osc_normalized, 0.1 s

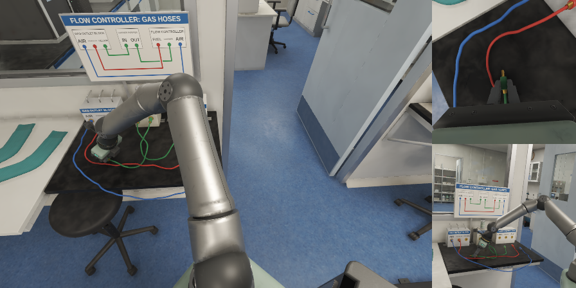R 696 -57 18, 43 14 -89, 29 -96 -1, 13. Base. Camera -16 88 675, 45 -54 -71, -77 -64 0

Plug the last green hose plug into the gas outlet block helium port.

[0.008, -0.009, 0.062, 0.001, -0.003, -0.014, 1.00, 0.000, 0.000, 0.000]
